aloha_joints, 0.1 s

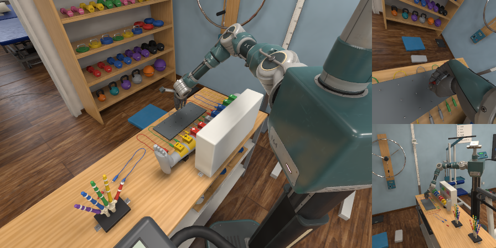R joints 52 87 -98 85 43 -49 124, 341 -637 873, 9 4 -100, 0 -100 -4, 2, tips 16 40 124, 21 55 125, 4 57 126, -12 51 122, -28 53 110. Torso joints 829. Base. Camera 340 265 1577, -4 -73 -68, -100 6 -1
[0.900, 1.519, -1.711, 1.484, 0.749, -0.849, 2.167, 0.02, 0.016, 0.040, 0.124, 0.021, 0.055, 0.125, 0.004, 0.057, 0.126, -0.012, 0.051, 0.122, -0.028, 0.053, 0.110, 0.829, 0.000, 0.000, 0.000]

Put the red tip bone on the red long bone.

[0.919, 1.531, -1.668, 1.616, 0.706, -0.912, 2.213, 0.00, 0.015, 0.049, 0.121, 0.021, 0.051, 0.123, 0.004, 0.052, 0.124, -0.012, 0.052, 0.122, -0.028, 0.053, 0.110, 0.829, 0.000, 0.000, 0.000]
